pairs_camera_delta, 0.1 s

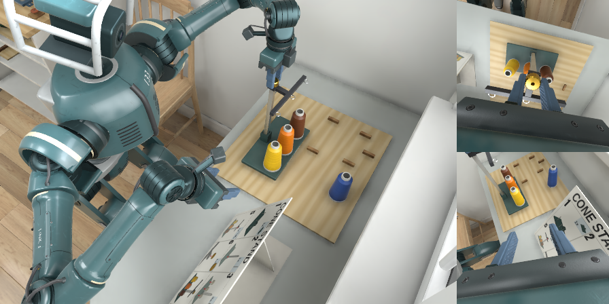R -10 68 820, 50 7 86, 66 61 -43, 60. L 127 -201 1025, 0 58 81, 58 -66 47, 27. Base. Camera 1770, -1 -58 -81

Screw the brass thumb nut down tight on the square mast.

R: position x=+0 y=+0 z=+0 | L: position x=+0 y=+0 z=+1 rotation rx=+0.0 ry=-0.1 rz=-0.1 grip=+16
